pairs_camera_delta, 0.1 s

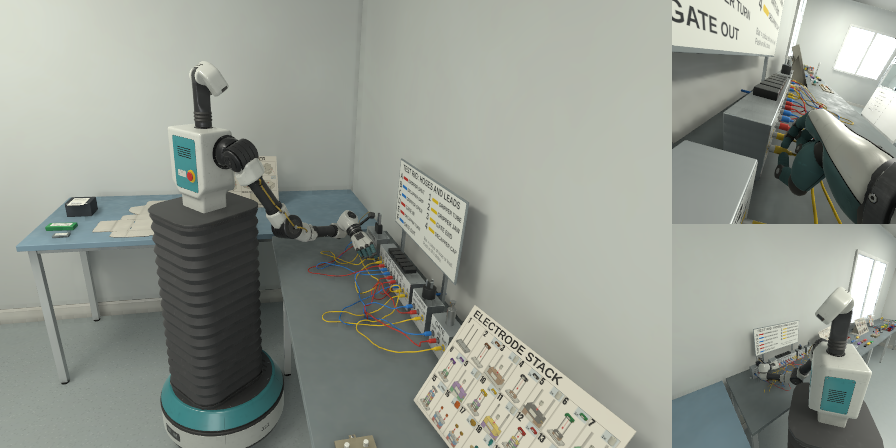R 165 152 1796, 46 89 6, 10 1 -99, 1, tips 16 34 106, 19 54 109, 7 45 62, -11 44 55, -22 42 50. Base. Camera 846, 4 -93 -37

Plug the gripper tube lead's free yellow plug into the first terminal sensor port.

position x=+9 y=-3 z=+1 rotation rx=+0.4 ry=+3.2 rz=+0.2 grip=-1 thumb thumb_x=+4 thumb_y=+18 thumb_z=-11 index index_x=+5 index_y=-21 index_z=-17 middle middle_x=+0 middle_y=+0 middle_z=+0 ring ring_x=+1 ring_y=-1 ring_z=+0 little little_x=+0 little_y=+0 little_z=+0 | base forward=+0 left=+0 turn_left=+0.0
